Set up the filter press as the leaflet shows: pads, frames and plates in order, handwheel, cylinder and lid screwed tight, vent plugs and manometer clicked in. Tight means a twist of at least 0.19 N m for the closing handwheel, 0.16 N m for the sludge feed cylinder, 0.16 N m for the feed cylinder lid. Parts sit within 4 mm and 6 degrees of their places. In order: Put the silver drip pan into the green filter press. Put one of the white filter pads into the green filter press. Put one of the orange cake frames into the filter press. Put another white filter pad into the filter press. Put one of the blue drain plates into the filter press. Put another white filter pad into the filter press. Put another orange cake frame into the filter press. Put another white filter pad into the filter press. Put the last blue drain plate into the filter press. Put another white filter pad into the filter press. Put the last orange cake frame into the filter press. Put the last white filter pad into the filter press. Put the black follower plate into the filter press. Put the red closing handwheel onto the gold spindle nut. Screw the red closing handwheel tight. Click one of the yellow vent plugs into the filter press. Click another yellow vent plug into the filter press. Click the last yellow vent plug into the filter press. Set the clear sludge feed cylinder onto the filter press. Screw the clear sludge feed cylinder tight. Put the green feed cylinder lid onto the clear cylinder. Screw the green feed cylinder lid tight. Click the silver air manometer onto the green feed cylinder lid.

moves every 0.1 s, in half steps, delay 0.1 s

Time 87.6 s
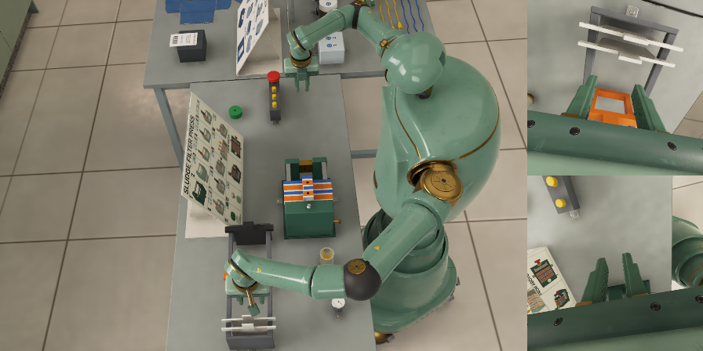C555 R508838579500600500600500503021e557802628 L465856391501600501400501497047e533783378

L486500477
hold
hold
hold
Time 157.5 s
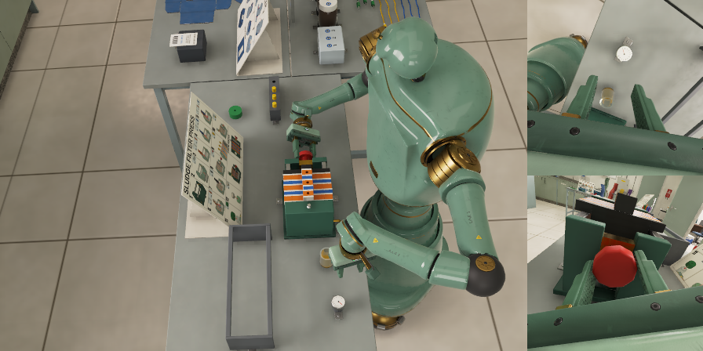C555 R507869527503500400402481498051e573854608 L534839408500600500404500472046e598776376

R496498499502504390500
R496498499502504390500e475474541
R496498499502504390500
R494498499502504390500
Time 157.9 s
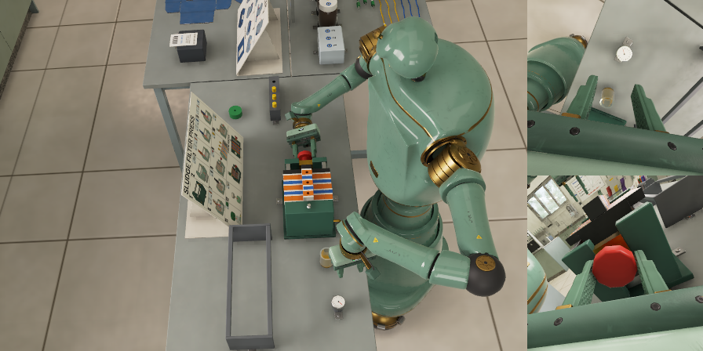C555 R507869527503499400419559497051e566848617 L534839408500600500404500472046e597776376

R494498499502504390500
R492498500504504398500
R492500500503504437500
R492500500503504477500
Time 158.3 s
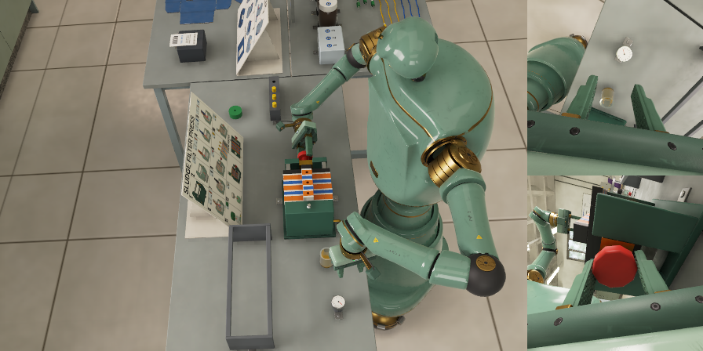C555 R508869527502499400465594498051e560842623 L534839408500600500404500472046e598776376

hold
hold
R498500500500500500500
hold
hold
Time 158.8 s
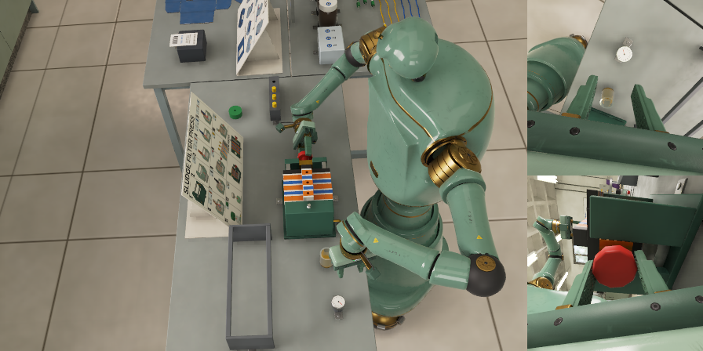C555 R508869527502499400467594498051e559842624 L534839408500600500404500472046e597776376

hold
R500500500500500500500
hold
hold
hold
R500500500500500500500
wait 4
R496500501502502549512
R494500499501502597500
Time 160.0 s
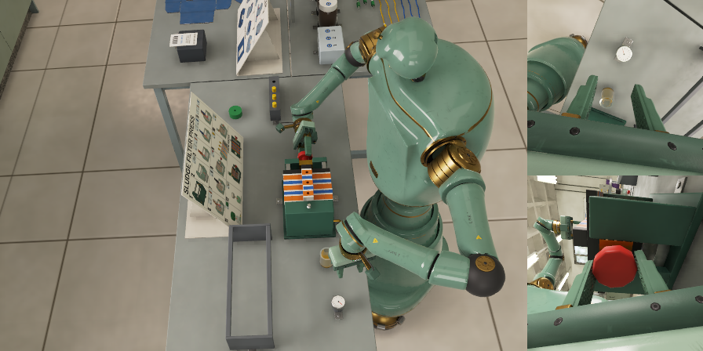C555 R507869527502499400455590499063e561843623 L534839408500600500404500472046e597776376

R496498499500500611500
R500500500498498610500
R502500500498498610500e537534456
R500500500498498610500
